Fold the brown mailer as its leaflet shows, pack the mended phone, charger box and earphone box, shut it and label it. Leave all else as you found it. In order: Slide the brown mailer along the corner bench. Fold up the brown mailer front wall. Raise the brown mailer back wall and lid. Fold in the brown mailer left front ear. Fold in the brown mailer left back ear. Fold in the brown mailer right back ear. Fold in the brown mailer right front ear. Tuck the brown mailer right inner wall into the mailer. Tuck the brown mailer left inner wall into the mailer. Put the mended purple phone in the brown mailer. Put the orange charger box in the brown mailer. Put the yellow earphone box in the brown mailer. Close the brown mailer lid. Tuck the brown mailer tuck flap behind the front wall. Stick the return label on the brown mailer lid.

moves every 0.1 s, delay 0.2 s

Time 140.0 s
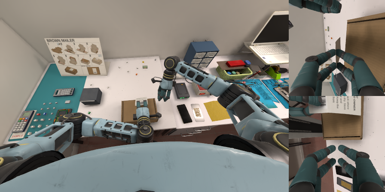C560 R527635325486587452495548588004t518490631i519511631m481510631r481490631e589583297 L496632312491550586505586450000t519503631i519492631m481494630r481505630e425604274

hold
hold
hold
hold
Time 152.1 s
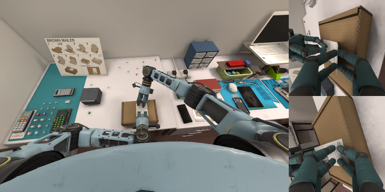C560 R494648320476572435525570568004t518490631i519510631m481509631r481490631e559590301 L497648300498568573502573432000t519507629i519495628m481494628r481506628e422609264

R501507487i500499500m500499500
R500511493
R500512496i500499500 Lt500497499i500506497m500506497r500493497
L500499501498500500500t500499500i500502499m500502499r500498499
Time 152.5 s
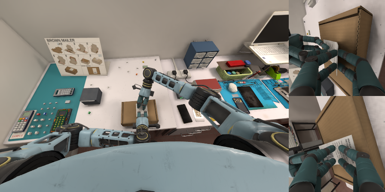C560 R495648315476572435525569568005t518490631i519511631m481510631r481490631e562593299 L496648300498568573502573432000t519507629i519495628m481494628r481506628e421609264

L500497502496500500500t500501500i500499500m500499500r500501500
R500504497i500505502m500504502 L500496503493500500500t500503500i500497500m500497500r500502500
Ri500506502 L500496502491500500500t500501500i500499500m500499500r500500499e499496506
Ri500507503m500506503 L500497500489500500500t500502500i500498500m500498500r500501499
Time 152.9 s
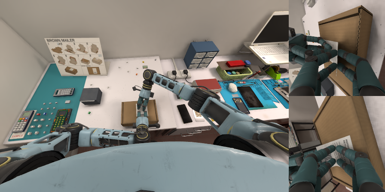C560 R495650315476572435524570568000t518490631i519505629m481506629r481490631e562593299 L496648301498570571502571430000t519508629i519494628m481493628r481508629e421609265

Ri500509503m500507503 L501498499487500499500t500502500m500498500r500501499
Ri500510504m500508503 L501499498485500499500
Ri500511504m500509503 L501500497485500499500i500499500
Ri500512504m500510504 L501500495485500500500
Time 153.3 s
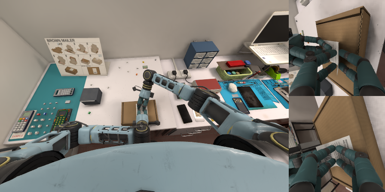C560 R495650315476572435524570568000t518490631i519505629m481506629r481490631e561593299 L496648301498579562502562421003t519511629i519492628m481491628r481511629e421608266

Ri500513504m500511504 L501500494486500500500
Ri500514505 L501500493486500500500r500498499
Rm500512504 L501500492488500500500t500499499
Ri500515505m500513504 L501499493491500500500
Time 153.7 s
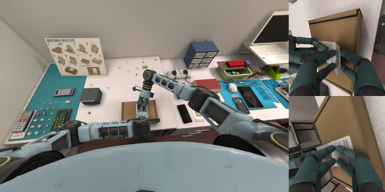C560 R495650314476572434524570567000t518490631i519505629m481506629r481490631e562593299 L496648300499588548502548412005t519512629i519491628m481490628r481511629e422608266

Ri500516505m500514505
Ri500517506
Ri500518506m500515505
Ri500519506m500516505
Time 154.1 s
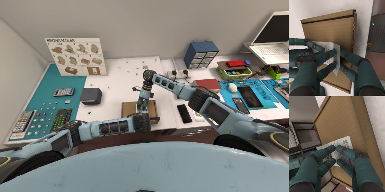C560 R495650314476572434524570567000t518490631i519506629m481506630r481490631e562593299 L497649299499592539503539408003t519511629i519491628m481490628r481509628e423608266

Ri500520505m500516505
Ri500520505m500517505 L501498497500498499500
Ri500521505 L500498496499494499500t500501500
R501505500i500521505m500517504 L500498496499489500500r500501499
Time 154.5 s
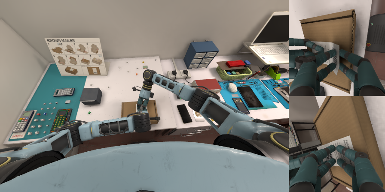C560 R495650314476572434524570567001t518490631i519507630m481507630r481490631e562593299 L497649299499592539503539408003t519511629i519491628m481490628r481509628e423608266

Ri500522505m500518504 L500498496498487500500e510504499
L500498495498486500500
Ri500523506m500519505 L499499494498487500500
Ri500524506m500520505 L499499493498488500500i500499500m500499500r500504500
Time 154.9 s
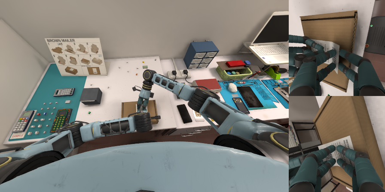C560 R495650314476571434524570567001t518490631i519507630m481507630r481490631e561593299 L496649299495593537513537408004t519511629i519491628m481490628r481509628e425610266

Ri500525506 L499498493498490500500
Ri500525505m500521505 L499498494498493500500t500501501i500498501m500498501r500503501
Ri500525505 L500500496498497500500t500503502i500495502m500496502r500503502
R501507500i500525505m500520505 L501500497498501500500t500505502i500493502m500494502r500504502
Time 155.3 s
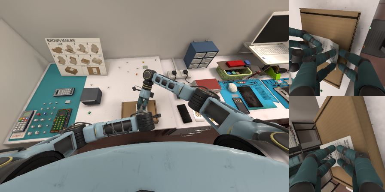C560 R495650315476572434524570567002t518490631i519508630m481508630r481490631e561593300 L496648297492594534523535409005t519512629i519491628m481490628r481511628e427611265

L501500496498505500500t500505501i500494502r500504502
Ri500526505 L501500496499509500500i500496501m500496501r500504501
Rm500521505 L501500496499512500500i500497501
Ri500527505 L501500497500512500500
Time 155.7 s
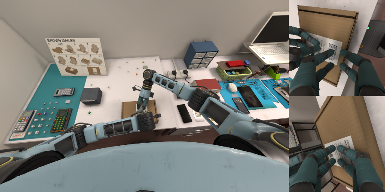C560 R494650315476572434524570567002t518490631i519508630m481509630r481490631e561593300 L496648296492594532523533408016t519517631i519484630m481484630r481516630e427611265

hold
Lm500499500
Ri500528505
Rm500522505
